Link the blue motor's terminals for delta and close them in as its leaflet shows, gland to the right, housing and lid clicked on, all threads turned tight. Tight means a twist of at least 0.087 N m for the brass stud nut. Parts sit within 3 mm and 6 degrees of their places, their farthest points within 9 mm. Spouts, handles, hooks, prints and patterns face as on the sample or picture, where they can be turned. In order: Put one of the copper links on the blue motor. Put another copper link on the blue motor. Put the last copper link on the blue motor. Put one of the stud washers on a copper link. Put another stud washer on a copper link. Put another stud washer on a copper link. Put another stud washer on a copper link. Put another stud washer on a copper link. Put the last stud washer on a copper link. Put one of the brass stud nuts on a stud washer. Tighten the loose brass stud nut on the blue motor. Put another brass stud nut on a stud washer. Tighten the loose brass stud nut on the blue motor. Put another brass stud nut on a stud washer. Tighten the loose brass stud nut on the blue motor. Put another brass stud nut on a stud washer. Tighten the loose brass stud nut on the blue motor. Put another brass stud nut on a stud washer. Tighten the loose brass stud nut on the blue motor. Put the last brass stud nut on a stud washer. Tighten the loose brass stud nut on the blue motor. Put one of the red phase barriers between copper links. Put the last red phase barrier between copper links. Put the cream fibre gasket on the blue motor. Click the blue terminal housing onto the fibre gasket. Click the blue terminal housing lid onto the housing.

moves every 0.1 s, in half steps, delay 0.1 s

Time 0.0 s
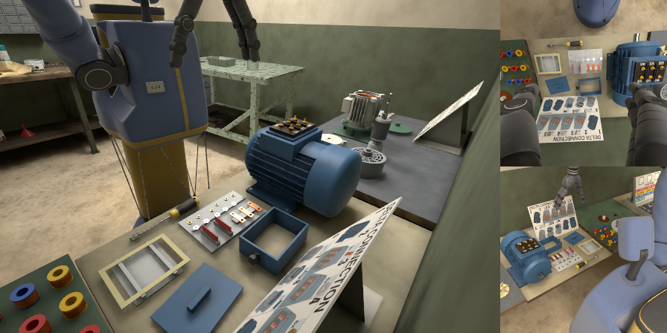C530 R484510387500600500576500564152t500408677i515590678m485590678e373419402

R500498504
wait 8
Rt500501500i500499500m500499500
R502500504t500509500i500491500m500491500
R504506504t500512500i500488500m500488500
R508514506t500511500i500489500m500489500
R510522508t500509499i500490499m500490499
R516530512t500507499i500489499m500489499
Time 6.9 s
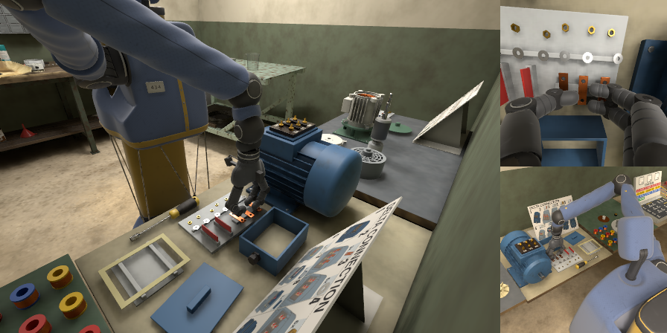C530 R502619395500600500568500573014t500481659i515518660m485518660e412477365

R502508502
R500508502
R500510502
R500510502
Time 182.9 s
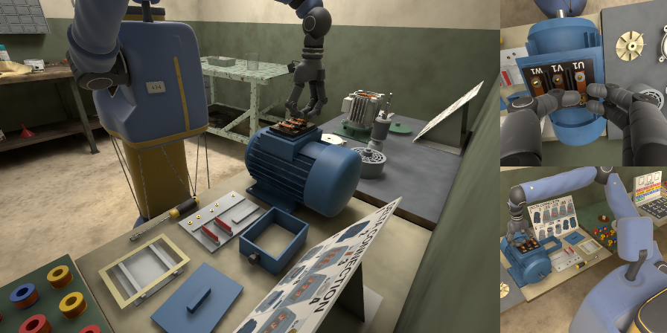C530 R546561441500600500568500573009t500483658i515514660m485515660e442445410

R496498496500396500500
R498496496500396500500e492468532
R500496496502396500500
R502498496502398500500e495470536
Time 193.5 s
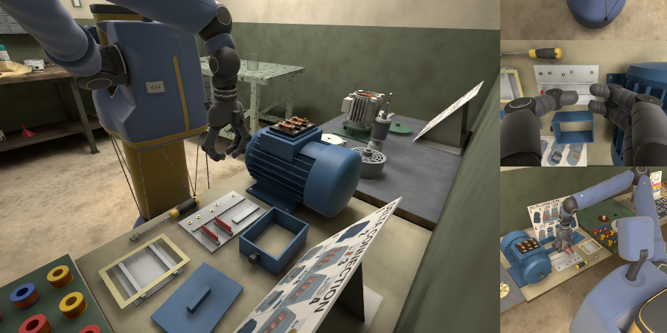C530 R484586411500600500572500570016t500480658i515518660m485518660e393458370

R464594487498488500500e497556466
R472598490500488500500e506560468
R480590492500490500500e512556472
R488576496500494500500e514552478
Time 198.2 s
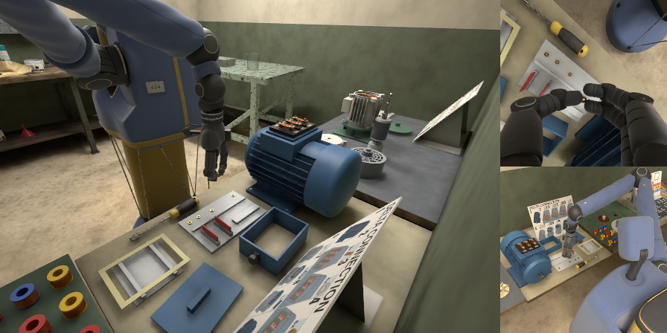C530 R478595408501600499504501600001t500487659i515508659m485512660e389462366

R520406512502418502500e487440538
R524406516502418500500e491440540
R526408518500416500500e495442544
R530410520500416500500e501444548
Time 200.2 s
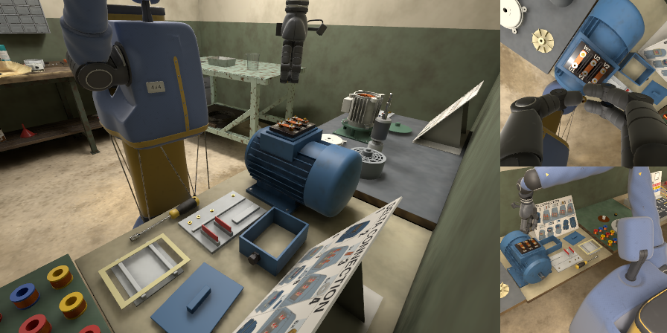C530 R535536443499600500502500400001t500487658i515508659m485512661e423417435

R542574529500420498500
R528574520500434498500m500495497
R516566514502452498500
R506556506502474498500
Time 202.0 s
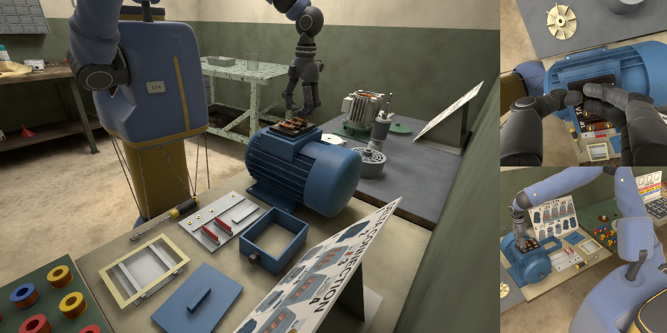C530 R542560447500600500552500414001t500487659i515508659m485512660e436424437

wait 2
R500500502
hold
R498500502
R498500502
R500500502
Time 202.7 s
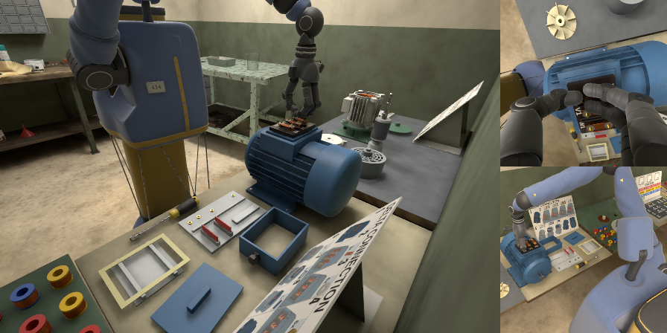C530 R542561447500600500552500414001t500487659i515508659m485512660e437425437

R500502502
hold
hold
R500500504
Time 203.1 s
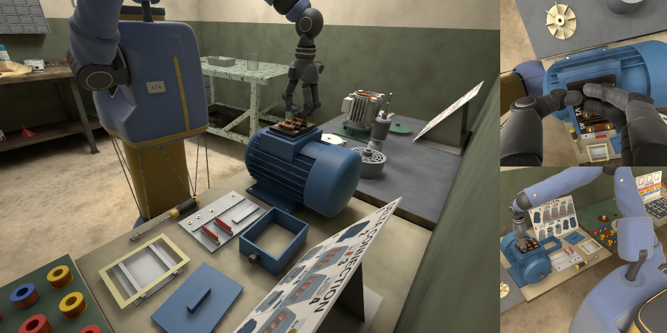C530 R542561447500600500552500414001t500487659i515508659m485512660e437425437

hold
hold
R500500502498522500500t500504498i500498499m500494497
R500500500498548500500t500505498
R500500498500578500500i500498499
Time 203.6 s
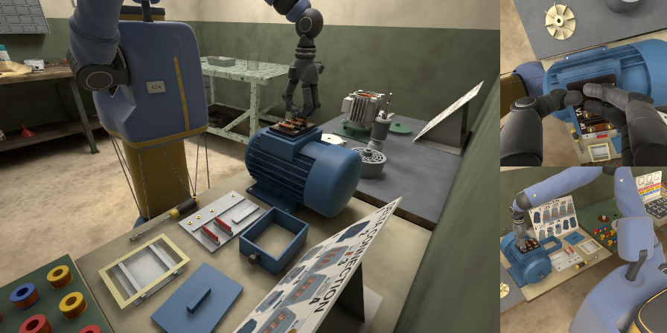C530 R542561447500600500546500411001t500487659i515508659m485512660e437425436

R500500496500600500500
R500500494500612500500m500493496
R498500494498612500500i500499500m500492496e505532450
R496500496498608500500
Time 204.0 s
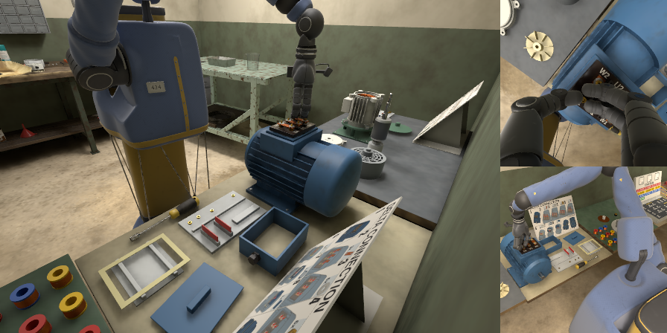C530 R542561445500600500481500402000t500487659i515507658m485512660e438431426

R494500498498608500500
R494500498500606500500
R492500500500606500500e507536456
R492500502500604500500e507534462
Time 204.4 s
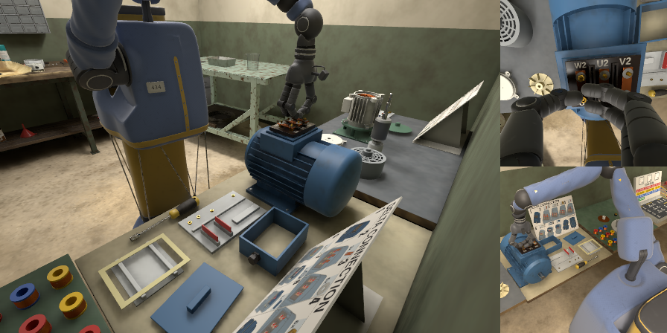C530 R541561444500600500416500446000t500487659i515506658m485512660e438438415

R492500504498602502500e509536464
R492500506500602502500e509538466
R494500506500602500500e510536468
R494500508498600500500
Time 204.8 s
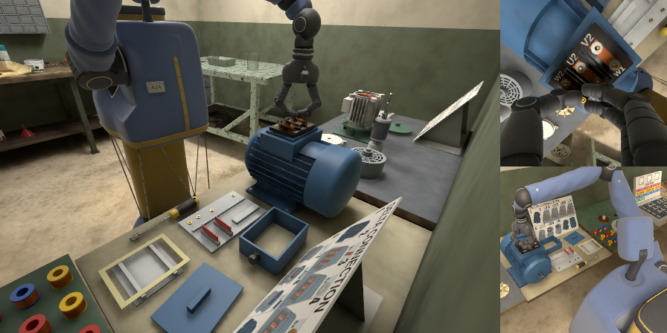C530 R540561444500600500402500520000t500487659i515506658m485512660e438444407

R494500508498600502500
R496500510500600502500t500506497i500499500
R496502510500598500500e512534478
R498502510500598500500e512532482
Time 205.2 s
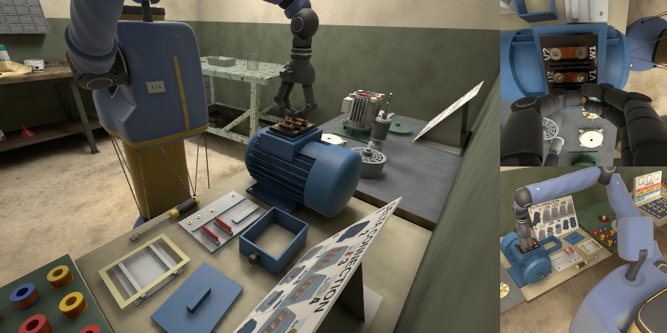C530 R538561445500600500449500586000t500487659i515505658m485512660e440453400

R498500510500598502500e514532484
R500500510500596500500e516534484
R502500510500596500500e516532486
R502500510500598500500e516532488
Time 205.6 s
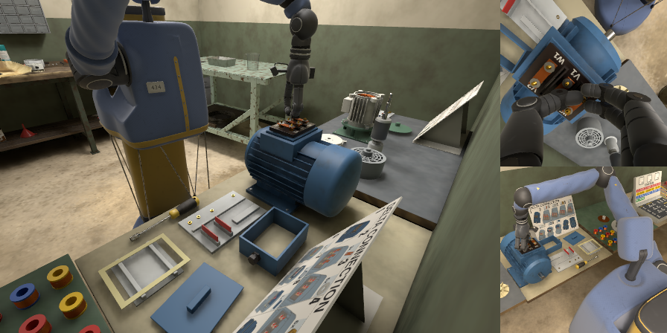C530 R538562446500600500509500600000t500488659i515505658m485511660e441458397

R504500510498596502500e518532490
R504500508500592502500e514522496
R504500508500590500500e504496508
R506500506498594500500e506500506
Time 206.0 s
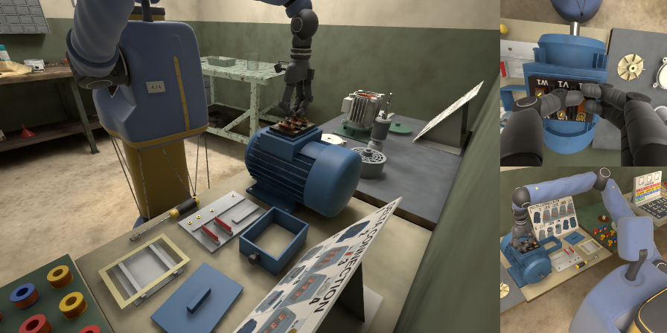C530 R539562447500600500572500570000t500488659i515505658m485511660e444463395

R506500506498598500500
R506500504500588500500e508510500
R504500504500570500500m500493497e496478516
R502498502500548500500t500502499m500497499e492466522
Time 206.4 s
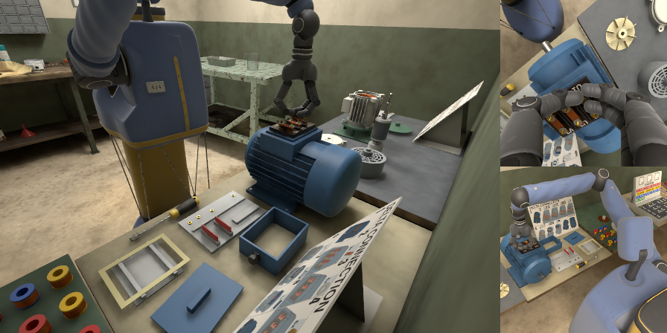C530 R540562448500600500600500508000t500488659i515505658m485511660e445463396

R500496502500524500500t500499500m500500501e494474516
R498496502500494500500t500498500i500502500m500502500
R498494502500466500500t500496500i500503500m500503500e494484508
R496492502500438500500t500495500i500505500m500505500
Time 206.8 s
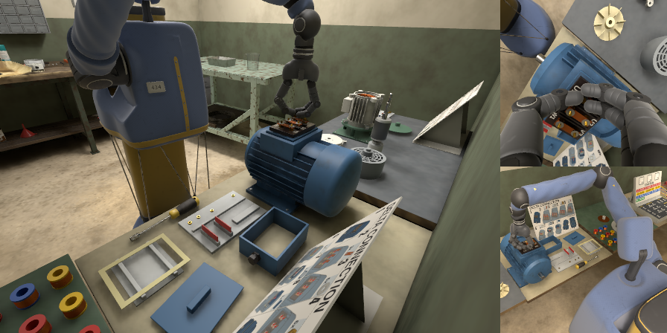C530 R540562448500600500600500492000t500487659i515506658m485512660e443456400

R494494502500416500500i500505500m500503500e488472514
R492496502500404500500t500498500i500506501m500501500
R494496500500402500500i500505502e486470518
R496498498500400500500i500504502m500499500
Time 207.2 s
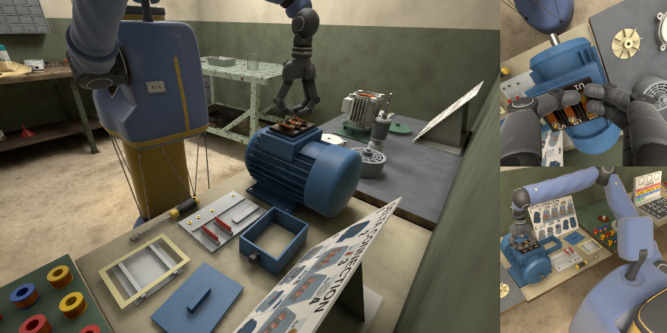C530 R539561448500600500590500544008t500483659i515511658m485516660e441451403

R496498496500400500500e488470520
R496498496502402500500t500501500
R498498496500400500500e488470524
R498498496500396500500
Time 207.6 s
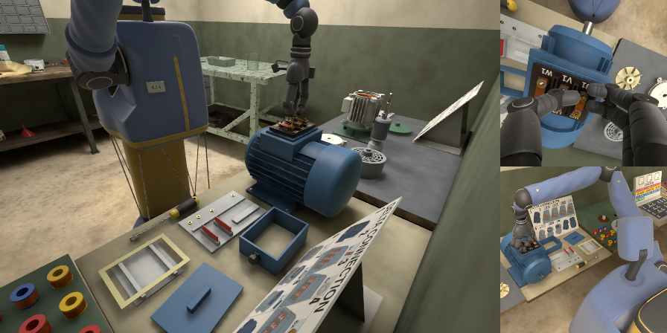C530 R538561447500600500537500593009t500483659i515514660m485515660e438444407

R500496496500396500500e490468532
R502496494500396500500
R502498496500398500500e495470536
R504498498500396500500
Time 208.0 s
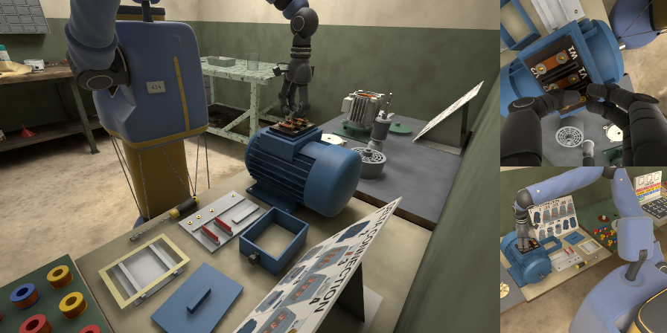C530 R538561445500600499461500592008t500484659i515514660m485515660e436437414

R506496498500394500500e497472542
R506498498502396500500
R506498500502394500500e501474544
R508498500500394498500
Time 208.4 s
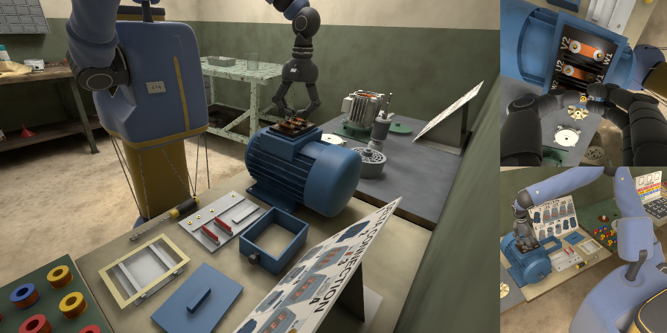C530 R539561444499600500407500538008t500484659i515514660m485515660e435431424

R508496502500392498500
R506498504500390500500e505478554
R506498506500390500500
R506496508500390500500
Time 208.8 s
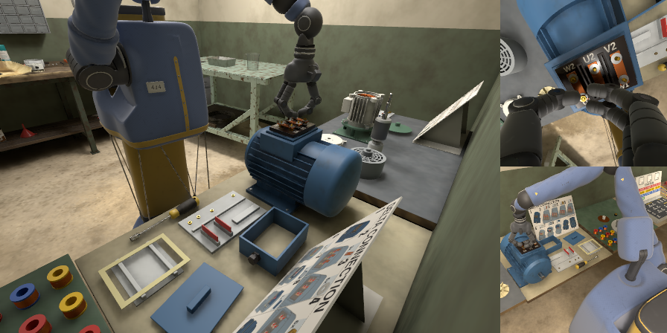C530 R541561444500600500408500460008t500484659i515514660m485515660e436425435

R506496508502392498500e505484556
R504498508502392498500e507486558
R500498508500398500500e509490550
R500498508500408500500e508496528
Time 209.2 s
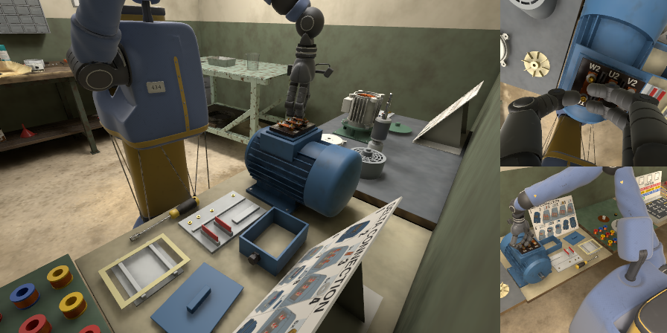C530 R542561445500600500466500406008t500484659i515514660m485515660e437420449

R500500508500416500500e506502508
R498502506500428500500e504506490
R498502506500444500500t500505500i500496500m500496500e502508476
R498500504500470500500i500495500m500495500e502510470
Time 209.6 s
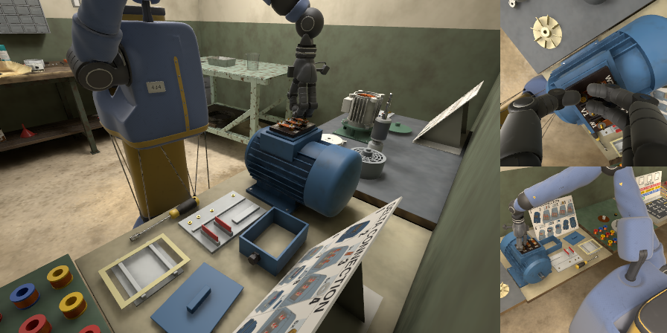C530 R542561446500600499533499406008t500484659i515514660m485515660e437420451

R498500502500494500500t500505500m500495500
Rt500500499i500495500m500495500
R500498502t500501498i500500499m500498499
Rt500504497i500499499m500497498
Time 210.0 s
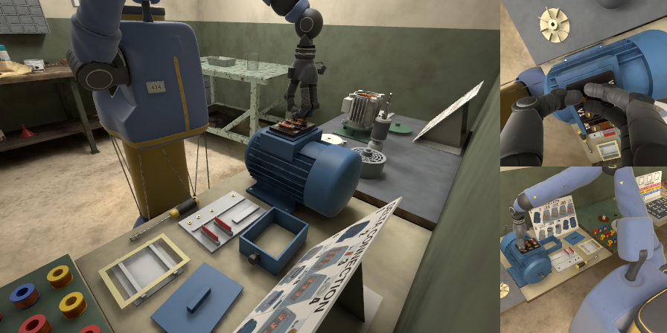C530 R542562446500600499540499408001t500486659i515509660m485511661e437421449

Rt500506496i500499498m500496496
R500498502500504500500i500498499e504508484
R500498500500524500500t500506497i500497499m500494497e503514462
R502498498500548500500
R502498496500576500500
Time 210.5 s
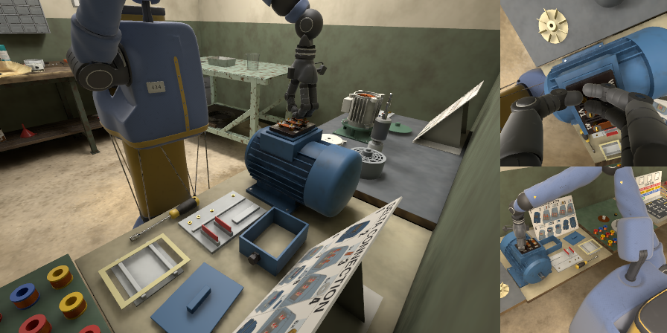C530 R542562446500600500533500406000t500487659i515507658m485512661e437422445

R500498496500596500500
R498498496500606500500t500506497m500493496
R496498496500608500500
R496498496498608500500
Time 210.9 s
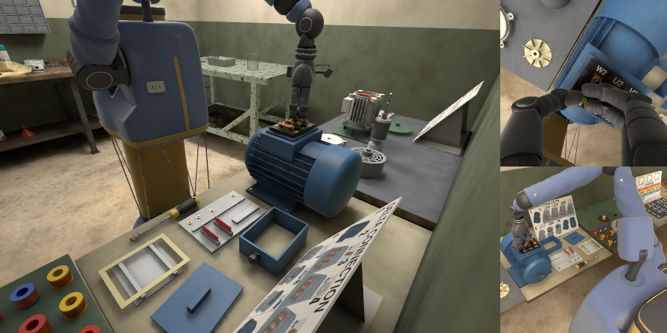C530 R542562445500600500459500409000t500488659i515506658m485512661e437428430

R494500498498608500500e505530452
R492500500500608500500
R492500500500606502500
R492500502500606502500e507534456
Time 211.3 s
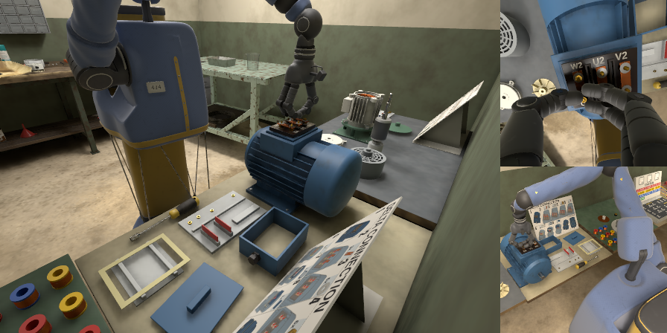C530 R541562444501600500410501457000t500488659i515506658m485512661e436432422

R492500504498604502500e507532462
R492500506498602500500e507534462
R492500508500602500500e507536462
R492500510500602500500e509538464
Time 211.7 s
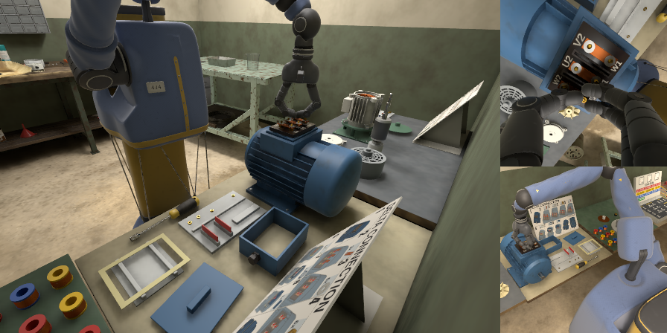C530 R540561444501600500406501534000t500488659i515506658m485513661e437439412

R494500510500602502500e513540466
R496500512500600502500e514536472
R496500512500600502500e514536474
R498500512500598500500e514536476
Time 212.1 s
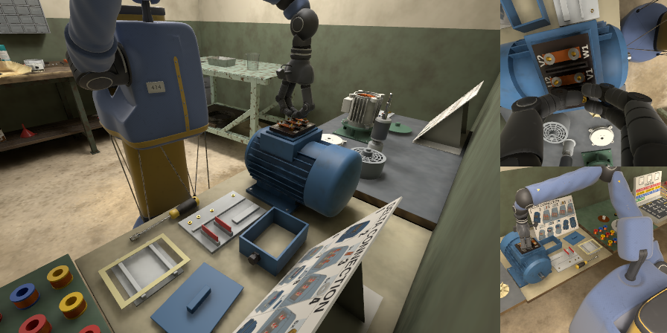C530 R538561445500600500455500589000t500488659i515506658m485512661e438446405

R500500512500598500500e516536478
R502500512500598500500e518536480
R502500512500598502500e518536484
R504502512500598502500e518534486
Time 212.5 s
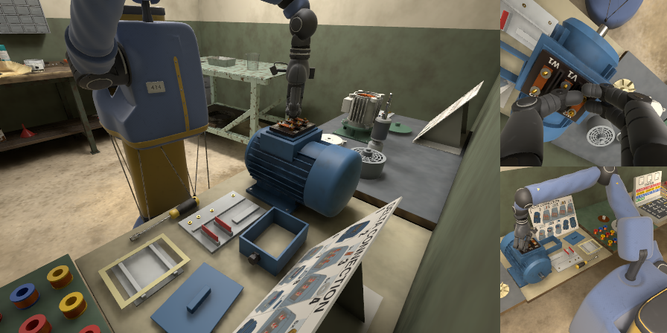C530 R538561446501600500535500594000t500488659i515506658m485512661e441455399

R506500512500598500500e518534486
R506500510500596500500e518534486
R506502508500596500500e518534488
R508502508498598500500e518532490
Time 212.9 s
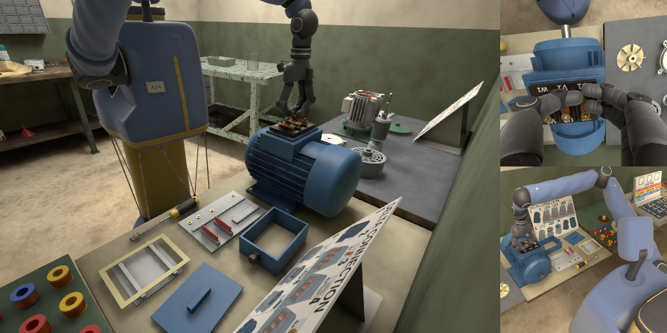C530 R539561447500600500584500554000t500488659i515506658m485512661e443459397

R508500506500586500500e510510502
R506500506500566500500t500505497e498480516
R504500504500542500500t500503499m500497499e494470522
R502498504500520500500t500499500m500501500e496476518
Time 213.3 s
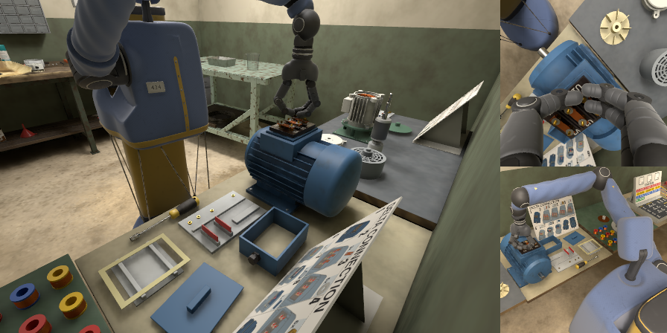C530 R540562448500600500600500495000t500488659i515506658m485512661e444460397

R500496504500492500500t500498500i500502500m500502500
R498494504500464500500t500496500i500504500m500503500
R496494502500436500500t500496500i500507501m500504500e492478512
R494496502500414500500i500507501m500502499
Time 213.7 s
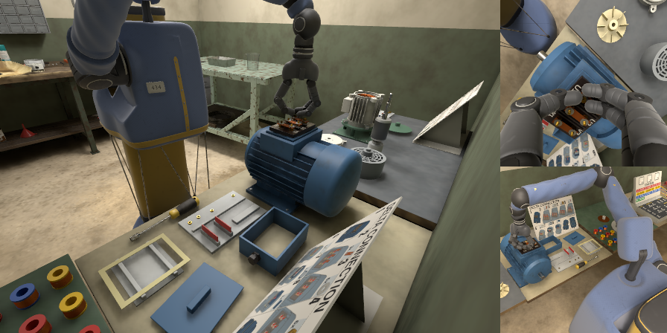C530 R540561448500600500600500497002t500486660i515507658m485514661e443456400

R494496502500402500500t500499499i500505501e486468518
R494498500500396500500i500503501m500499500
R496496498502396500500e486468520
R496498496502396500500i500501501
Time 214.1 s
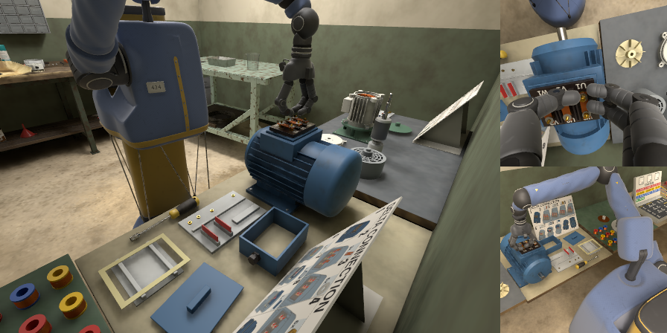C530 R539561447500600500572500570009t500483659i515514659m485515660e440447406

R496498496500398498500e486468524
R498498496500396498500
R500496496500396500500e490468532
R500496494500396500500
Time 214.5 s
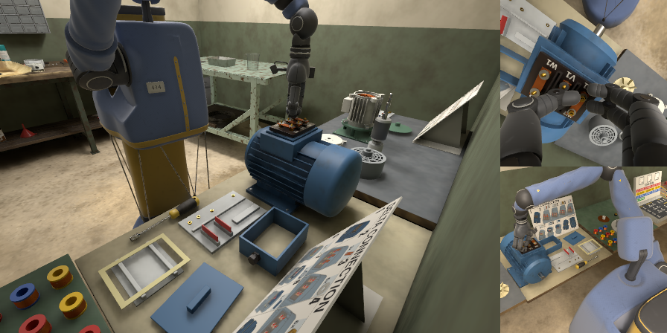C530 R538561446500600500513500599009t500483659i515515660m485515660e437441410

R502498496500396500500e495470534
R504498496500396500500
R504498498500396500500e499472542
R506498498500396498500
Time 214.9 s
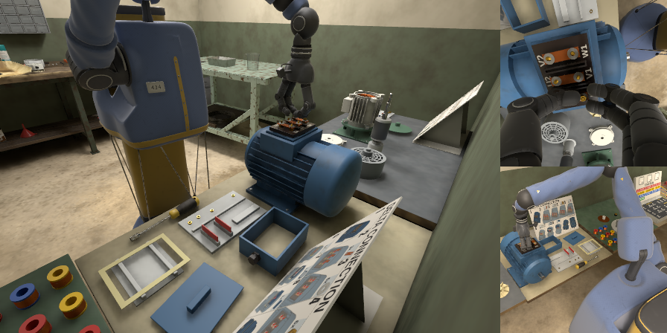C530 R539561445500600500432500573009t500483659i515515660m485515660e436432421

R506496498500396498500e499474544
R506498500500394500500
R506496502500392500500
R508498504500392500500e505478552
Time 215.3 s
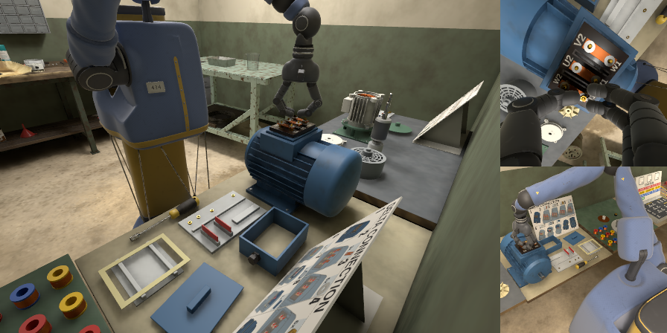C530 R540561444500600500401500513009t500483659i515515660m485515660e435428428

R508498504500392500500e507478556
R506496506502392500500e507480556
R506496508502392498500
R504498508500390498500
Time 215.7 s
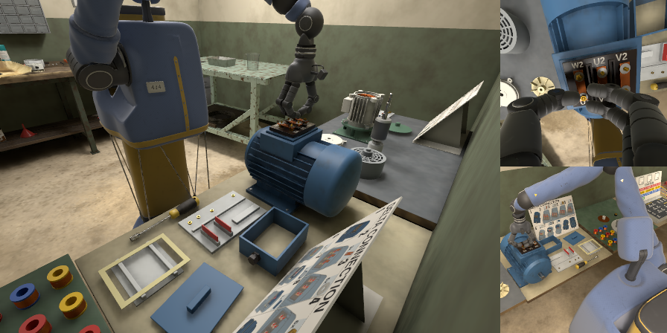C530 R542561444500600500429500430009t500483659i515515660m485515660e436422444

R502498508500392500500
R500498508500402500500
R500498508500410500500e504502510
R500500508500420500500e504506488
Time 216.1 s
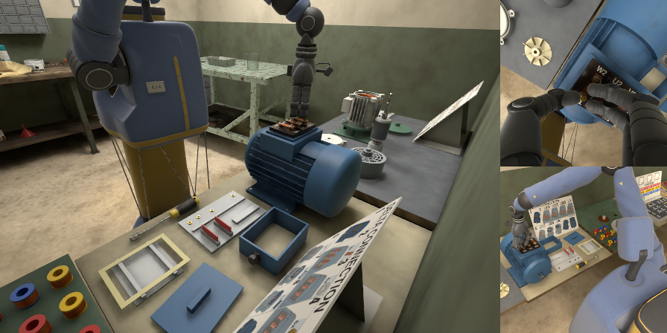C530 R542561446500600499489499401009t500483659i515515660m485515660e437419453

R498502504502432500500e504508478
R498502504502452500500t500505500i500495500m500495500e504510474
R498502504e504512470
R500500502500498500500t500505500i500495500m500494500e504510474
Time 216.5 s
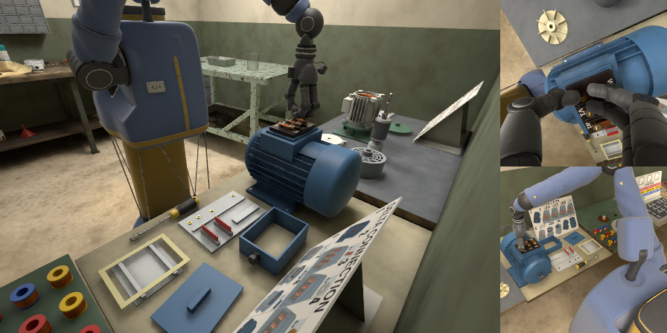C530 R542561446500600500538500408008t500484659i515514660m485514660e437420450

Rt500499500i500495500m500495500e504506486
Rt500501498i500500499m500498498
Rt500503497i500499499m500497497
R498498504t500506496i500499498m500496496
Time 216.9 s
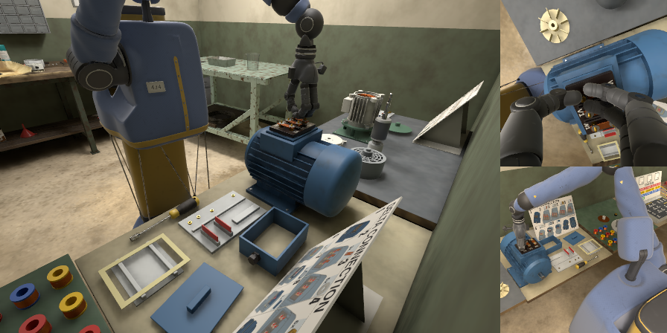C530 R542562446500600500539500408001t500486659i515509659m485511661e437421447

hold
Ri500498499m500494497
Rt500505498
R498496502
Ri500499500
hold
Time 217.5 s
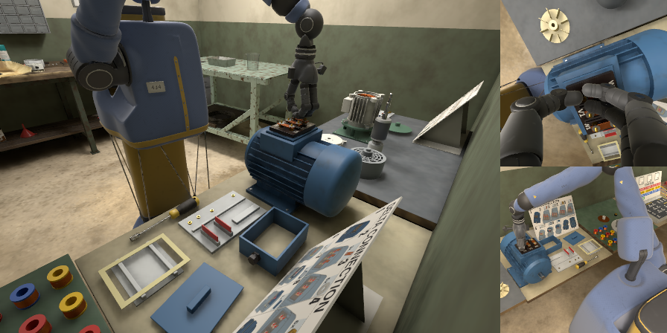C530 R542562447500600500539500408000t500487659i515507658m485512661e437421447

Rt500505497i500499500m500492496
R498498502498502500500
R498498500498518500500e504512474
R500498498500540500500
R500498496500570500500
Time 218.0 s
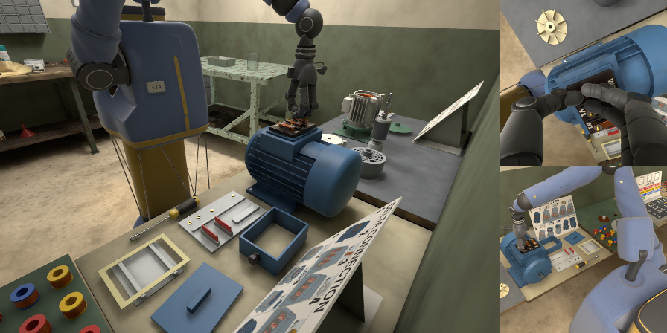C530 R542562446500600500526500403000t500487659i515506658m485512661e437423443

R498498496500594500500
R498498496500606500500
R496498496500608500500
R494498496498608500500e503530448
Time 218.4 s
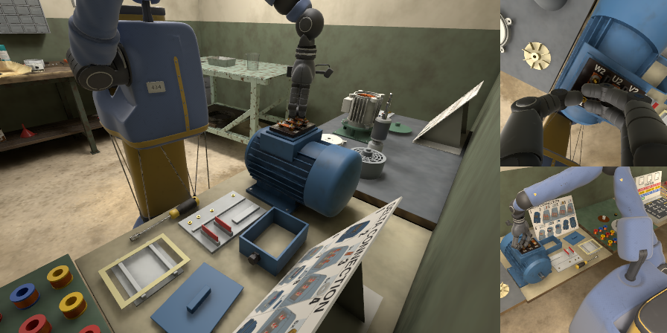C530 R542561445500600500463500407000t500487659i515506658m485512661e437426433

R492500498498608500500
R492500500500608500500
R492500500500608500500e505534450
R492500502500606502500e507532458
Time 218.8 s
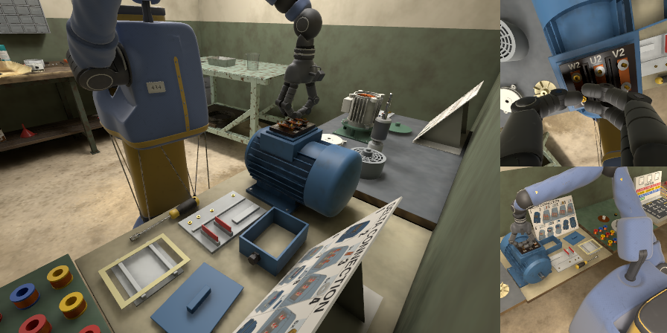C530 R541561444501600500407501463000t500487659i515506658m485512661e436433421

R492500504498604502500e509534460
R492500504498604500500e507536458
R492500506500602500500e507536462
R492500508500602502500e509536464
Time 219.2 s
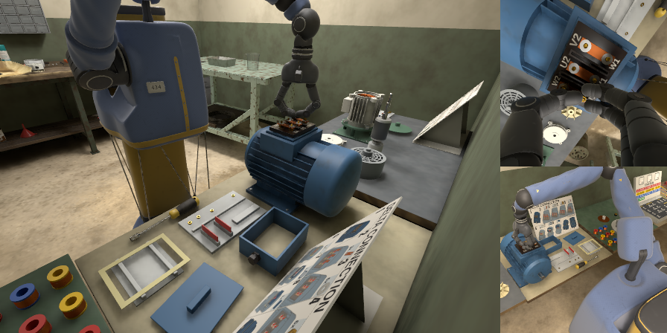C530 R539561444501600499408501539000t500487659i515506658m485512661e437439412

R494500508500600502500e511538466
R494500510500602500500e512538468
R496500510500600500500e512536472
R496500510500598502500e516536476
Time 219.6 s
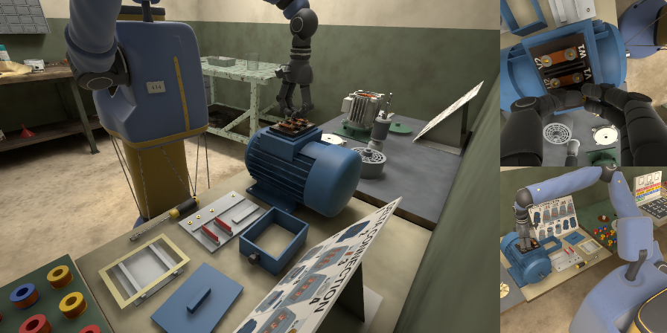C530 R538561445501600500469500595000t500487659i515506658m485511661e438448404

R498500512500598502500e516536478
R500500512500598500500e516536480
R500500512498598500500e516536482
R502500510500596502500e518534486
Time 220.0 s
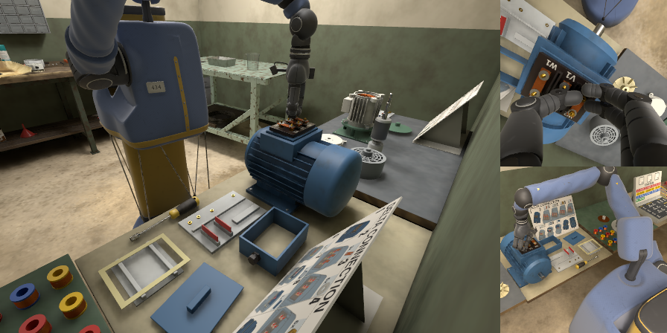C530 R538561446501600500540500592000t500487659i515506658m485512661e441455399

R504500510500598502500e518534486
R506500508500598500500e518534486
R506500508498598500500e516534488
R506500506498598500500e516532490
